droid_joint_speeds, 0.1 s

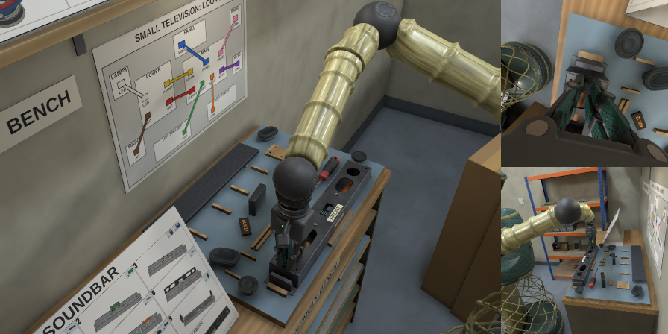R joints 112 23 66 106 106 71 10, 675 36 88, 0 0 -100, 91 -42 0, 15. Torso joints 570. Base. Camera 631 727 897, 15 -77 -62, -98 -18 -1

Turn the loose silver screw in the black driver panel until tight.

[-0.13, 0.04, 0.14, -0.06, -0.09, 0.12, -1.93, 0.87, 0.000, 0.000, 0.000, 0.00]
